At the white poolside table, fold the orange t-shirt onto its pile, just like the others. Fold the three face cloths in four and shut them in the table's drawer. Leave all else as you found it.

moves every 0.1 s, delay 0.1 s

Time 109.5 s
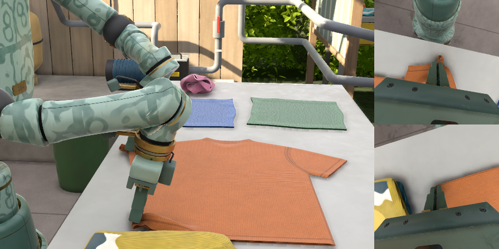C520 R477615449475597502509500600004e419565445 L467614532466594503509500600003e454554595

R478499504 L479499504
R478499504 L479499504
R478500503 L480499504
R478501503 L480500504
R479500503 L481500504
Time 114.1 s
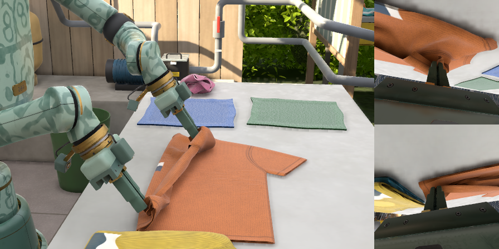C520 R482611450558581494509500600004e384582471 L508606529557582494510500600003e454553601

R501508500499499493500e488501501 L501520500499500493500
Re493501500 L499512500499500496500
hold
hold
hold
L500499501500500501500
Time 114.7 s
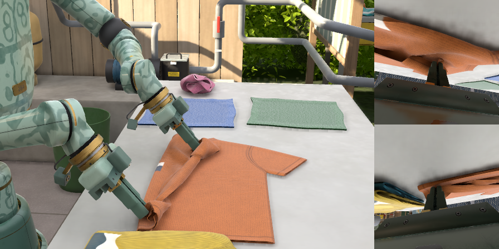C520 R483613450564576494509500600004e379582471 L509612529564577494510500600003e451557600

R499498500500501504500 L499496501501500504500
R498496500501501509500e514499498 L498491501501500508500
R498494499501500512500e520498500 L497489500501500511500
R497493500501500513500 L496488501501500513500
R497494501502500514500 L495487500502500514500
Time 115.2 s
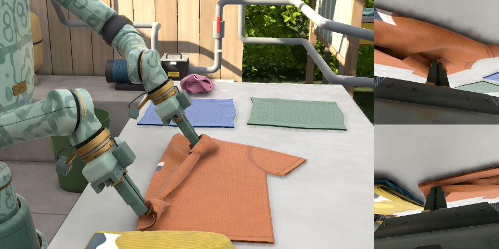C520 R482611450554584495509500600004e384582471 L508609529554584495510500600003e453554600

R496494500502500515500 L493486501502500515500
R495494500501500515500 L492486501502500515500
R495493500501500516500 L492486501502500516500
R494494501502500516500e523491471 L491486501502500516500
R494494500502501516500 L490486501502500517500
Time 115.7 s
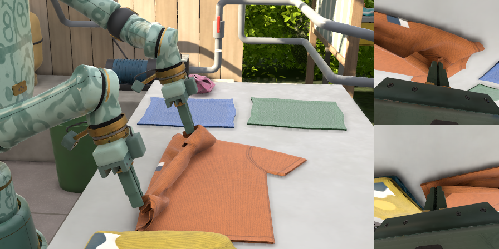C520 R480608451529596497509501600003e396580462 L504601530528596497510500600003e457549598

R493495500502501517500 L489487501502500517500
R492495501502500517500 L488488502502500516500
R492495501502500516500 L487489502502500516500
R493496501502500516500e520481469 L487489501502500516500
R493497500502500516500 L487491501502500516500
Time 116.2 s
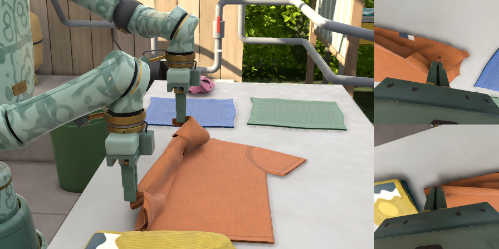C520 R476606451500600499509501600003e407573448 L498595530499600500510500600003e462543594

R492497500502500515500 L487493502502500515500
R492497501502500514500 L487493502501500514500
R493498501502500513500 L487494502501500513500
R494498500502500512500 L488495501501500512500
R495499500502500510500 L489496501501500511500
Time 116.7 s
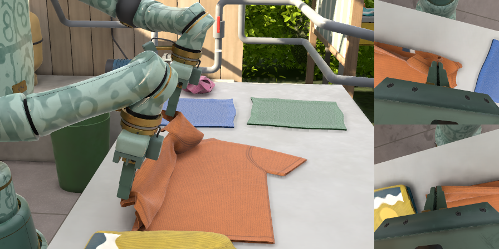C520 R473605451474596502509500600003e417563437 L492591531473596502509501600003e465538590

R496499500501500506500 L494498501501500507500
hold
R499499500 L499499500
hold
hold
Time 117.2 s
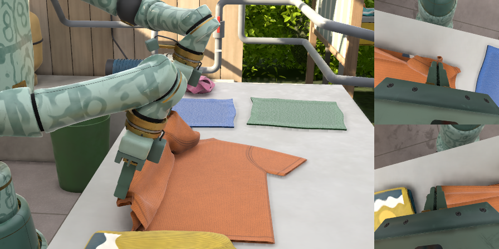C520 R472605451466594503509500600003e420559434 L490591531465594503509500600003e465537588

hold
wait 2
R495500501 L491500501
R490500501 L482500502
R487501501499500499500 L475500503
R487502501 L473501504
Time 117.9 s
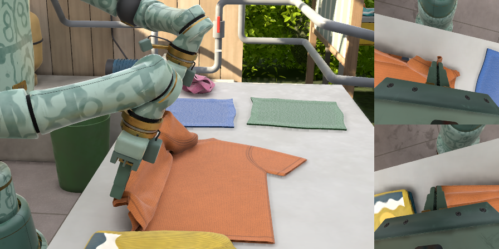C520 R469605451467594503509500600003e418560432 L485591531466594503509500600003e465538591

R486503501500500499500 L472503504
R486504501500500498500 L471505503
R485506501 L470506503
R485507501500500498500 L469508503500500500500e492512511
R486508501 L470511503e490514510
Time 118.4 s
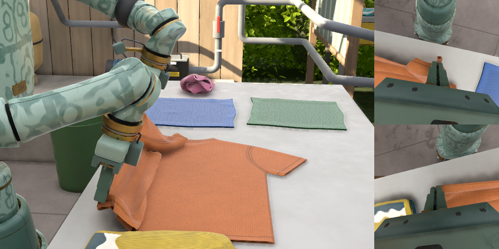C520 R462607452470595502509500600003e411563430 L470594533466594503509500600003e462541599

R487509500500500499500 L471512504e490513509
R489510500499500499500 L472513503
R489511500499500498500 L473515503
R490511500 L476516503
R491511500500500499500 L478516502
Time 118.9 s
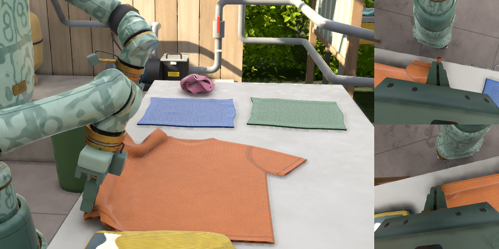C520 R456613452473596502509500600003e403568431 L455601534466594503509500600003e457547603

R493510500500500499500e490506503 L481515502
R495508499500500498517 L484513502
R497504499 L490507501
R499500500500500500526
R500497501
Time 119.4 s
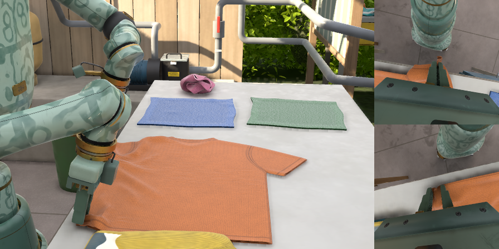C520 R453616452475597502509500600034e397572433 L447607535466594503509500600003e453553605

R500496500 L500500500
R499493500500500499500
R499490500499500498500
R500485500499500497500
R500482501500500496500
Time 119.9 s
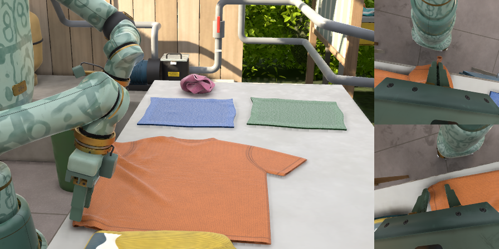C520 R453613452476597501509501600040e398571431 L447608535466594503509500600003e453553605

R500487500500500497500
hold
hold
hold
R500500499501495499500
R500500498501490499500
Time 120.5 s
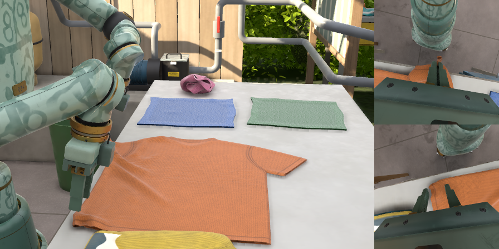C520 R453609452479598501509500600040e397569428 L447608535466594503509500600003e453553605

R499500498501488499500
R500501498501487499500
R500502498501485498500
R500502498501484498500
R499502498501484498500e497498495
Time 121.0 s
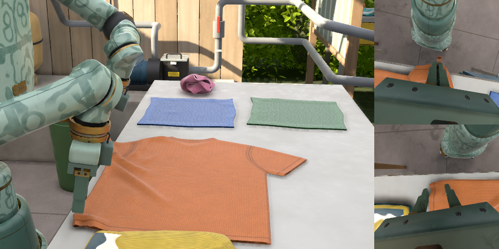C520 R453609451482598499486498599040e396569428 L447607535466594503509500600003e453553605

R499502498501483498500
R500503499502482498500
R500503499502482498500
R500503499501482498500e495503503
R500503499501481498500
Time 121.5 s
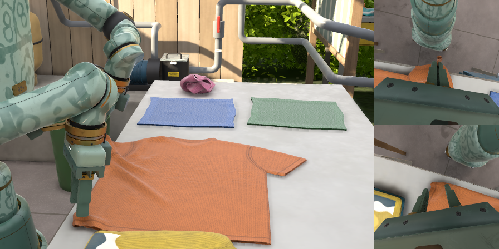C520 R453611450486599497456496590040e394569426 L447607535466594503509500600003e453553605

R500503499502481498500e494505506
R500504499502481498500e493506508
R500504500501481498500e493506508
R499503500501481498500e493506506
R500503500501482498500
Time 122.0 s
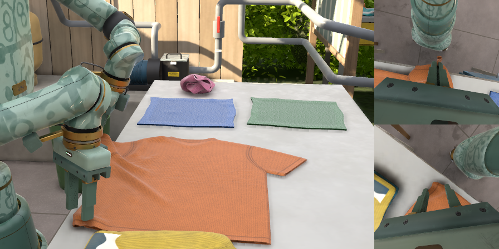C520 R453613449491600496428496569040e391571429 L447607535466594503509500600003e453553605

R499504500502482498500e493505507
R499503500502482498500e492506510
R500503500501483498500
R500503500501484498500e494505508
R500503500501484498500e493506510
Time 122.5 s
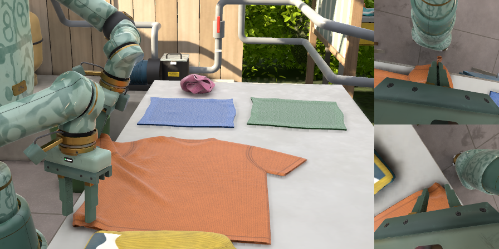C520 R453615449496600497409497541040e387574432 L447607535466594503509500600003e453553605

R499503500501485498500e494505510
R499502500501486498500e495504509
R500502500501487499500e496504509
R500502500501489499500e497504509
R500504500500493499500
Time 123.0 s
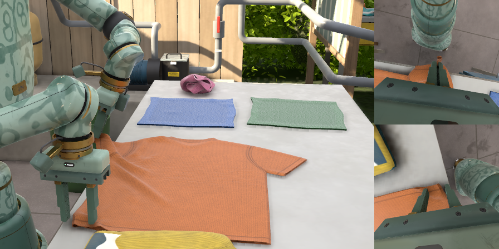C520 R453616449500600499401500515040e384577437 L447607535466594503509500600003e453553605

R499505500e497504510
R499505500500500500500e499504510
R500505500
hold
hold
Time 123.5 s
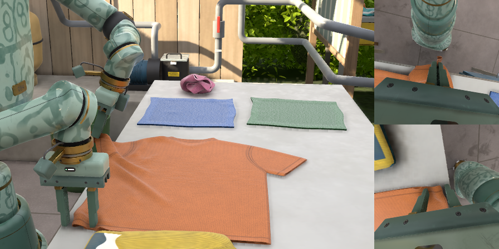C520 R453618449501600500400501509040e383578441 L447607535466594503509500600003e453553605

hold
R501503500500500501494
R502503500500500501488
R503503500
R502503500500500501492
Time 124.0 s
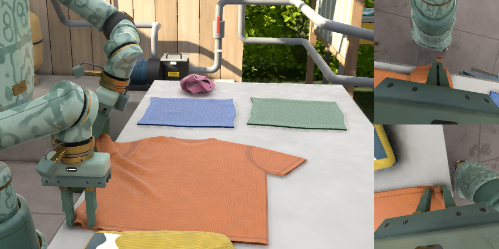C520 R454618449501600500400501509028e384578442 L447607535466594503509500600003e453553605

R503503500
R503503500500500501495
R503503500
R503503500500500501495
R503503499
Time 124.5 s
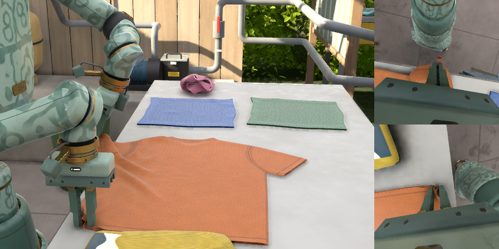C520 R456618449501600499400501509009e386578442 L447607535466594503509500600003e453553605

R503503499500501500497
R503503499
R503503499
hold
R501503500
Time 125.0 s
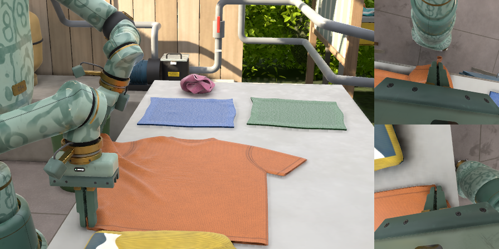C520 R458618449501600499400501509004e387578442 L447607535466594503509500600003e453553605

hold
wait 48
R500499500501500501500 L504493500500500502500
R500495500501500502500 L508485499500500504500
R501491499500500503500 L512481499501500505500
R501488500500500503500 L514480499501500506500e510488494
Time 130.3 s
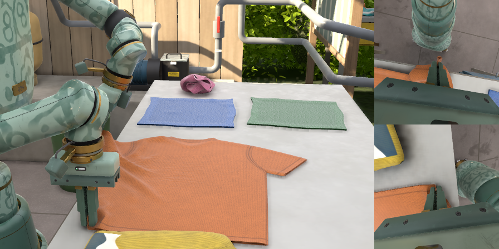C520 R458617449499600500400499509004e388578441 L449604535463593503509501600003e455551605

R501487500500500503500 L516479498501500506500
R502486500501500503500 L518479498501501506500
R504486500501500503500 L520480498501501506500
R505486500501500504500 L522481498501500507500
R505487499500500504500 L523483498500500507500
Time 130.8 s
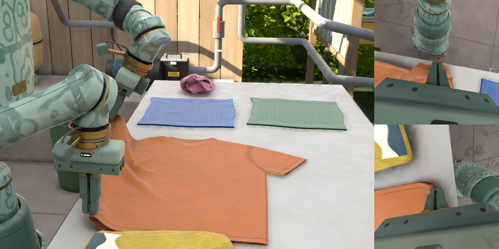C520 R459611449494600500401494509004e394574435 L458594534453588505510500600003e461543601

R506487499500500504500 L525485498500500507500
R508488500501500503500 L525487497501500506500
R509489499501500503500 L525489497501500506500
R509491499501500503500 L524491497501500506500e506491479
R509492499500500503500 L523493498501500505500
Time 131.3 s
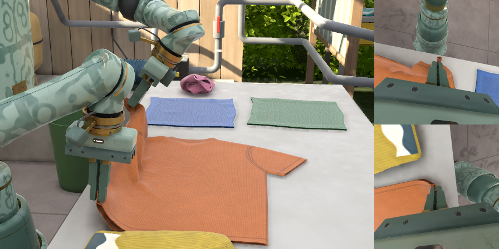C520 R463604448487599501401487509004e403568430 L471586533442581505509500600003e466534593

R509494499500500502500 L522495498501500504500
R508495499500500502500 L519497498500500504500
L511498499
hold
hold
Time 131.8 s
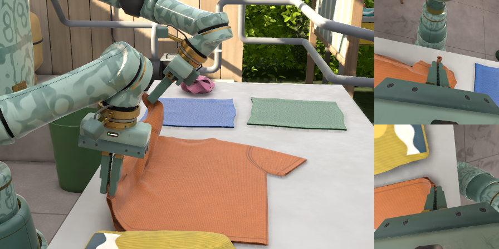C520 R467602448483599501402483509004e409564428 L481583532436576505509501600003e468530582

hold
R500500500
hold
hold
hold
hold
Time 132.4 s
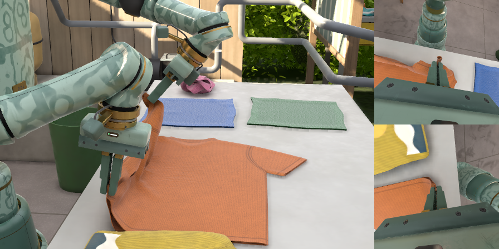C520 R467602448483599501402483509004e409564428 L481583532436577505509501600003e468530582

hold
hold
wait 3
R499500501 L499500500
R498500501 L498500501 B502499500
R496499502 L497500502 B503498501
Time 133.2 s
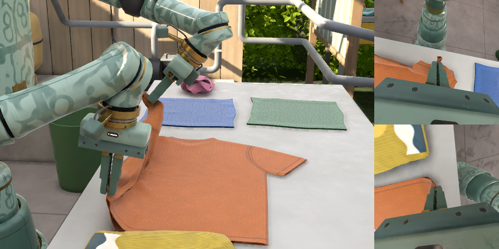C520 R467602448483599501402483509004e409564428 L481583532436577505509501600003e468530582

R496499502500501500500 L496500502500501501500 B504498501
R495500502 L495499502 B505498501
R493500503 L494499503 B506497502
R492500504 L494499504 B507496502
R491500505 L493500504 B508496502
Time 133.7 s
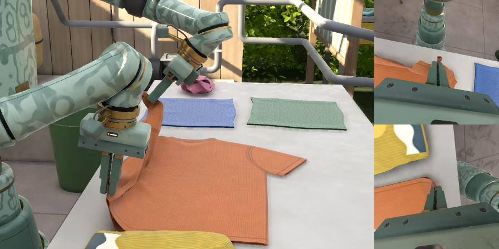C520 R467602448483599501402483509004e409565427 L481583532436576506510501600003e470531584

R490500505 L491499504 B509495502
R490499505 L491500506 B510495503
R489499505501501501500 L490500506500501500500 B511495503
R488500506 L490499506 B512494503
R487500507500501500500 L489499506 B512493503
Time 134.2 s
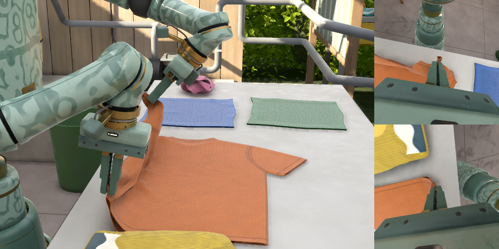C520 R467602448483598502402483509004e411566422 L481583532436576506509501600003e473532587

R487500507 L488499506500501500500 B513493503
R486500507 L487499506 B514493503
R486500507500501500500 L488499507e496505511 B514493503
R485500508 L488500507 B514493504
R484499508 L486500508500501500500 B515493504
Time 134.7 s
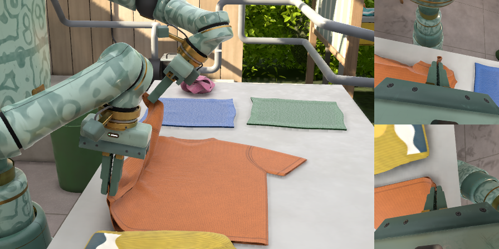C520 R467602448483599501402483509004e414567416 L481583532436576505509501600003e478533589

R484499508500501501500 L486499508 B515492504
R484500508 L487499508 B515492504
R484500508 L486499507501501501500 B515492504
R484500508500501500500 L485500508 B516492504
R484500508 L486500508500501500500 B516492504
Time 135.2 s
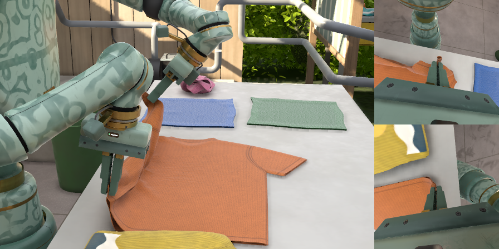C520 R467602448483599501402483509004e418567410 L481583532436576506509500600003e482534592

R484500508 L487499508 B516492504
R484500508 L487499507 B515492503
R484500508500501500500 L486499507500501500500 B515493503
R484500507 L486499507 B514493504
R485500507 L488500508e494504510 B514493504
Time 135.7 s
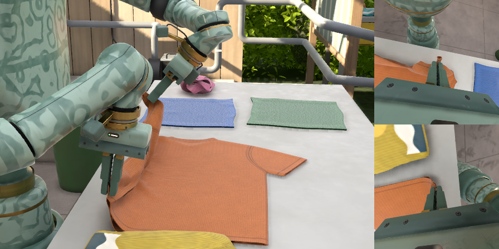C520 R467602448483599501402483509004e422568404 L481583532436577506509500600003e486534594

R486500508 L488500507e494505509 B514493504
R487500507500501500500 L488499506500501500500 B513493503
R488500506 L489499506 B512493503
R487499506 L489499506 B512494503
R487499506 L490500506 B512494503
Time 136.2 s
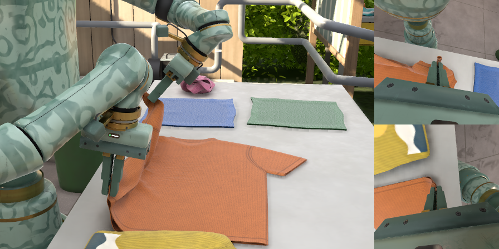C520 R467602448483599501402483509004e427569400 L481583532436577506509500600003e489536596

R489500506 L491500506500501500500 B511495502
R491500505500501501500 L492500505 B509495502
R491500504 L492499504 B508496502
R491500504 L492499503 B507496502
R493500504 L494500503 B507497502
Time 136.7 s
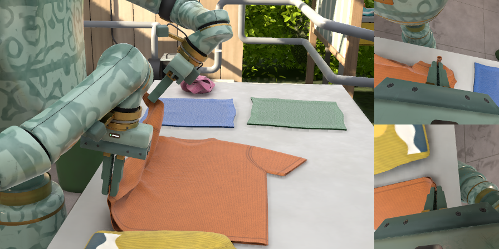C520 R467602448483598501402483509004e431569396 L481583532436577506509500600003e491536596

R495499503 L495500503 B506497502
R496499502 L496499502 B505498501
R496500502 L497499502 B503498501
R497500501 L497500501500501500500
L498500501 B501499500
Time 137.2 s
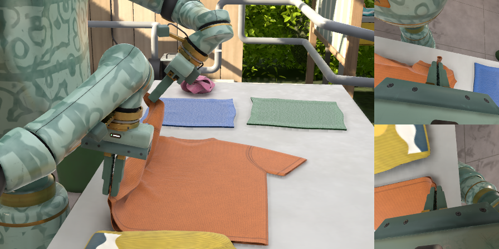C520 R468602448482598501402482508004e433570395 L482583532436576505509500600003e492536597

hold
hold
hold
hold
hold
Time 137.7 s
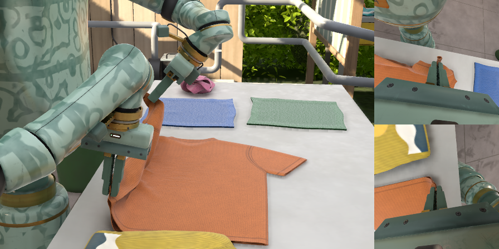C520 R468602448482598501402482508004e433570395 L481583532436576506510500600003e492536597

hold
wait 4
R503500500500500502500 L506501500500500502500
R507501500500500504500 L513503499500500503500
R510502499501500505500 L518506498501500504500
R510503499501500506500 L519508498501500504500
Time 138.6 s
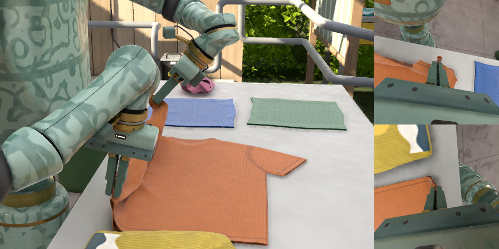C520 R470602448479598501403479508004e435569395 L485584531433574506509501600003e493536595

R510504499501500506500 L519509498501500505500
R511505500501501506500 L519511498500500505500
R510506500501501507500 L518514498500500505500
R509507499501500507500 L517517499501500505500
R508509499501500506500 L515519499501500506500
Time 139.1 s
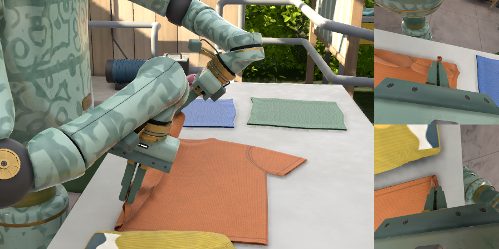C520 R475605447467594502406467508004e442568396 L495590531426567507509500600003e497537587

R507510500501500506500 L513519498501500505500
R506509500501500506500 L510519499501500505500e500512479
R505509499501500506500 L509519499500500504500
R504509499501500505500 L507518499500500504500
R503508500500500504500 L505515500501500503500
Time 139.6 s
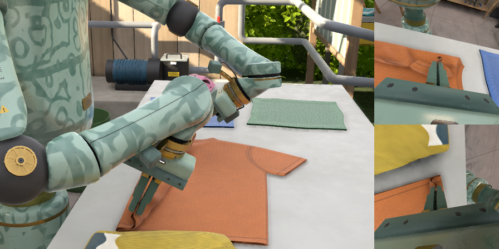C520 R479610447456590504411456508004e446569400 L502600530420559507509500600003e498542576

L502509500
R500501500500500501500 L500503500500500500500
hold
hold
R503501500 L505505500500500499500
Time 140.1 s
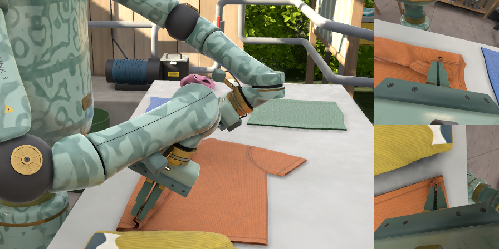C520 R479612447453588504412453508004e448569401 L503604530419558507509500600003e498544571

R506503500 L511511500500500497500
R508504499 L513513499500500496500
R508504499 L512513500499500496500
R507504499 L512512500499500496500
R507503499500500500504 L512512500500500496510
